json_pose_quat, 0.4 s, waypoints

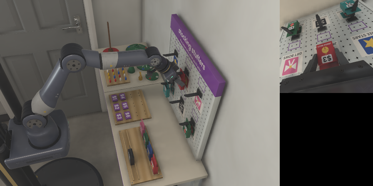R 766 -17 332, 65 -1 -76, 2 100 0, 55. Base. Camera 336 -869 1177, 18 68 -71, 97 -26 0
{"arm": {"position": [0.766, -0.017, 0.332], "rotation": [0.344, 0.008, 0.939, -0.002], "gripper": 0.055}, "base": [0.000, 0.000, 0.000]}

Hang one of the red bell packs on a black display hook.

{"arm": {"position": [0.766, -0.017, 0.333], "gripper": 0.072}}
